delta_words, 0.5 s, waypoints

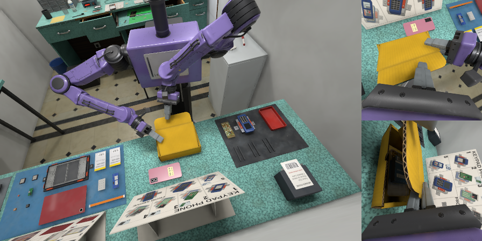R -172 713 385, 78 44 -45, 18 -84 -51, 8. L -127 640 471, -15 85 -50, -96 0 28, 0. Base. Camera 821, -8 82 57, 100 10 0

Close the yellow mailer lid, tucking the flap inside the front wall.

R down 1 tipaway 0 close 8 L left 3 down 41 away 13 tipaway 0 B500500500
